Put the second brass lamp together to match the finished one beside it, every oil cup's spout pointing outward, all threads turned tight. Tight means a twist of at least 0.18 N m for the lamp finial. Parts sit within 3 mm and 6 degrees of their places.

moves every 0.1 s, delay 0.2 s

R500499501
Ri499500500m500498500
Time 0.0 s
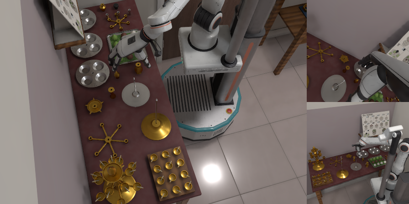C562 R472784452500600501400501492137t521485675i530648677m506649678r482650673l460647646e573691531

Ri497500500m500473498r500485502l500497502
Ri494500500m501437479r501441491l502469509
Ri493500499m502423446r502416458l509424494
Rm503444439r503429424l511414454
Rm502477457r501468434l507445436
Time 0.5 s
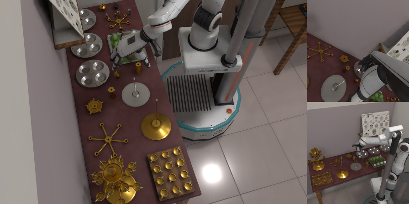C562 R472784452501600501400501492119t521485675i525648677m506600666r483608670l461627654e572691531

Rr501494465l501486451
Rm500498491r501500492l500502478
Ri499501500m500500493r501500497l501501492
R500499504498497499500t500506501i499496500l501500495
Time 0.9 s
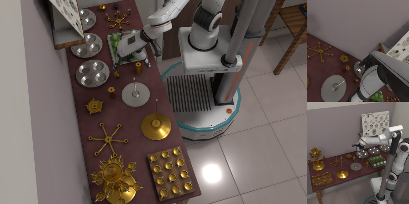C562 R472784452500600501400500492097t521484675i522643678m509562611r485557595l469555589e572691531

R500498509496493499500t500511501i500490500
R500501515495489498500t500513501i500488500
R502508519494485498500t500513500i500489500
R502513520494484499500t500512500i500488500
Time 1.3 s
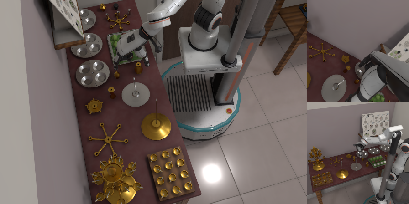C562 R472784454502600497401502485085t522493676i521635678m509562605r486557594l470555585e575691533

R503516519495487500500t500512500i500488500
R503518517496489499500t500513500i500489500
R503519517496489499500t500512500i500488495
R503520517497489499500t500510499i500488488
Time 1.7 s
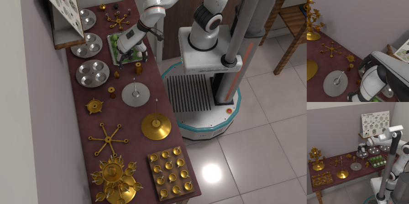C562 R473791462506599490408502462059t522510677i521619678m509562605r486557593l470555585e582693535

R504521516497489499500t500509494i501488481
R504521515497489499500t500510487i502490484
R503521516497489499500t500509484i501497491
R503523517497489498500t500503491i501498497
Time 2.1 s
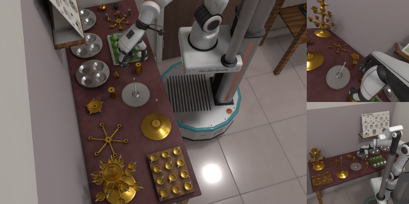C562 R475800468510599487416501447037t522525671i523602659m509562605r486557593l470555585e581692531

R503526519497488497500t501506490
R503527520497487497500t500503499i500498500m500500499
R502525519495486498500t500501497i500499500m501500500
R502522518493486498500t500500501i500498500m501500500
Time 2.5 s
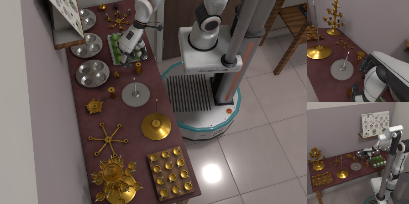C562 R476810475515598485425501434029t523531658i524600656m509562605r486557593l470555585e575691528

R501518514494490498500t501505498i501495498m500500498r500501498l501500498
R501515508496494499500t501501497i500501500m499500500r500500501l501500500
R501509504t501501497i500502500r500500501
Rl500500501
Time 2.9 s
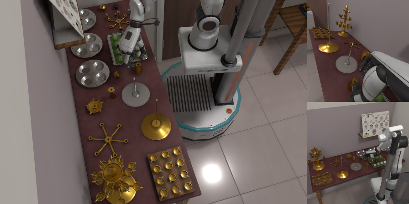C562 R477819481521596479438496421024t523535656i524596655m509562604r486557593l470555584e557692526

hold
hold
hold
hold
R501499501
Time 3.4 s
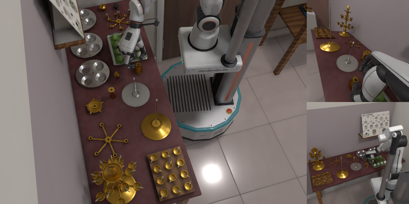C562 R477820481521596479438496421026t523534655i524599656m508562605r486557594l470555585e556692526

hold
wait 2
R502504500
R503508500
R503509500
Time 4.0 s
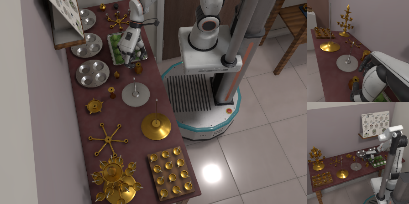C562 R477820482521596479438496421026t523534655i524599656m508562605r486557594l470555585e557692526

R501509500
R500510500
R500510501
R501507501500500500500
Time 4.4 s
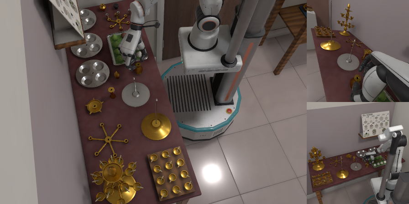C562 R478825481521596479438496421026t523534655i524599656m508562605r486557594l470555585e553692526

R500504500
R500502500
hold
hold
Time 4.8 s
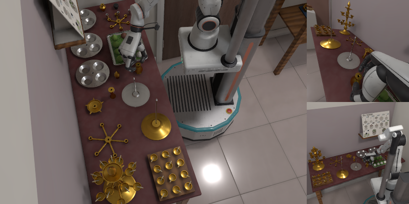C562 R478828481521595479439497421026t523534655i524599656m508562605r486557594l470555585e550693526

Rt501505500i500498500
Rt501507500i500495500
hold
Ri500495500
Ri501495500
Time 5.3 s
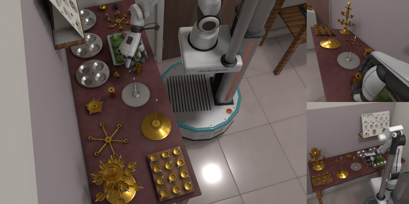C562 R478828481521596479439496421020t524539655i524596656m508562605r486557594l470555585e550693526

Rt500501500i501495500
Rt500502500i501495500
Rt500503500i500495500
Rt500503500i500495500
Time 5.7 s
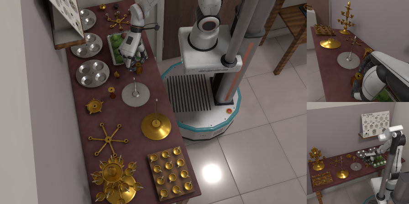C562 R478828481521596479439496421015t524541655i525592656m508562605r486557594l470555585e550693526

Rt500498500i500495500
Ri501495500
Rt500501499i500498499
Rt501506498i501496497m500500497r500501497l501501497
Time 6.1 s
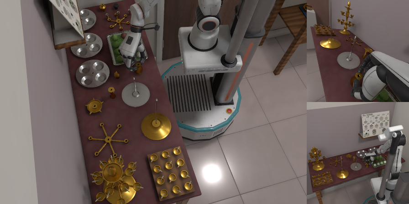C562 R478828481521596479439496421011t524543655i525587657m508562605r486557594l470555585e550693526

Rt501510497i501493496m500500495r500500496l501501496
Rr500500496
Rt500509497i501491496m500500495r500500496l501501496
Rm500500496r500500496
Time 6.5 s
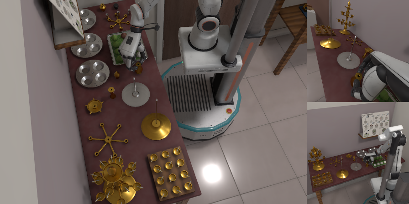C562 R478828481521596479439497421009t525543654i526585656m509562602r486557591l470556582e550693526

Rm500500496r500501496l501501497
Rm500500496r500501496l500501497
Rm500500496r500501496l500501497
Rm500500496r499501496l500501497
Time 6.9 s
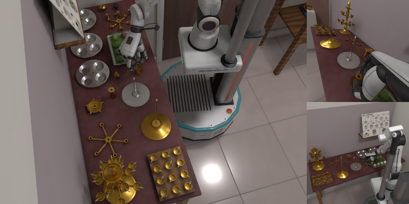C562 R478828481521596479439497421008t524544654i525585656m509562596r486557587l470557578e550693526

Rm500501496r499501496l500501497
hold
Rm500502498r500502498l500501498
hold
